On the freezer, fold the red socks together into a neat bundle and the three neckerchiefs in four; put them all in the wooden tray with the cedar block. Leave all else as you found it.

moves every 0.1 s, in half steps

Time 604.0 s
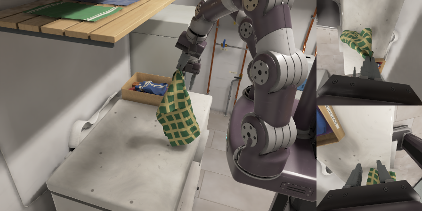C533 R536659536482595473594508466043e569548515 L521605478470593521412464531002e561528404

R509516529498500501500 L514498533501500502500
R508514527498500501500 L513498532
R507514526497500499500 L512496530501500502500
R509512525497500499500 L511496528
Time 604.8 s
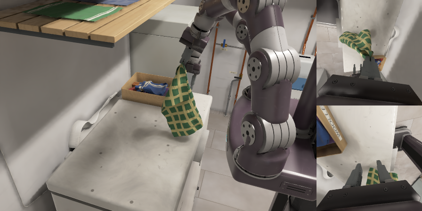C533 R538664545482594470594507466043e570556524 L525604489469593521412463530002e561531413

L501498493501500502500
hold
hold
L502498499
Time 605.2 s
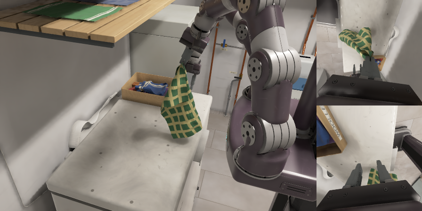C533 R538664545482594470594507466043e570556524 L525604489468592521412463530002e561531412

hold
hold
hold
hold
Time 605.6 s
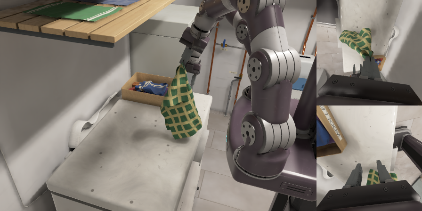C533 R538664545482594470594507466043e570556523 L525604489468592521412463530002e561531412

hold
hold
hold
hold
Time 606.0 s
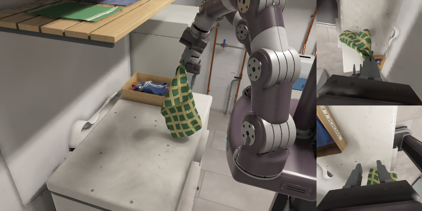C533 R538664545482594470594507466043e570556524 L525604489468592521412463530002e561531412

hold
hold
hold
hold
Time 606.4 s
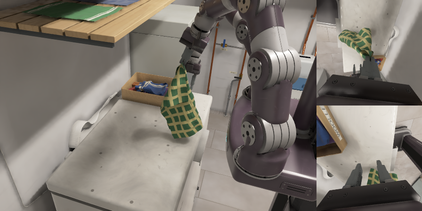C533 R538664545482594470594507466043e570556523 L525604489468592521412463530002e561531412

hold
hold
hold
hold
